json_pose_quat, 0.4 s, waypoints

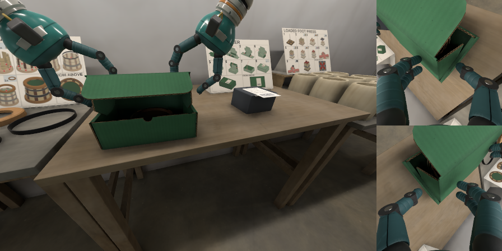R 532 -117 925, 21 50 -84, 42 73 54, 66, tips 0 -42 145, 12 42 147, -12 41 147. L 540 103 913, 17 -53 -83, -32 77 -56, 66, tips 0 41 146, 12 -41 147, -12 -42 147. Base. Head -15 31. Camera 190 -24 993, 83 -22 -52, -26 -97 0
{"right": {"position": [0.532, -0.117, 0.925], "rotation": [0.040, 0.238, 0.930, 0.278], "gripper": 0.066, "thumb": [0.000, -0.042, 0.145], "index": [0.012, 0.042, 0.147], "middle": [-0.012, 0.041, 0.147]}, "left": {"position": [0.540, 0.103, 0.913], "rotation": [0.035, -0.181, 0.939, -0.290], "gripper": 0.066, "thumb": [0.000, 0.041, 0.146], "index": [0.012, -0.041, 0.147], "middle": [-0.012, -0.042, 0.147]}, "base": [0.000, 0.000, 0.000], "head": [-0.263, 0.542]}

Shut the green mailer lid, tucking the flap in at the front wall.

{"right": {"position": [0.523, -0.129, 0.976], "rotation": [0.055, 0.369, 0.898, 0.233], "gripper": 0.067, "thumb": [0.000, -0.043, 0.146], "index": [0.012, 0.043, 0.147]}, "left": {"position": [0.540, 0.106, 0.912], "gripper": 0.067, "thumb": [0.000, 0.042, 0.146], "middle": [-0.012, -0.041, 0.147]}, "head": [-0.261, 0.542]}
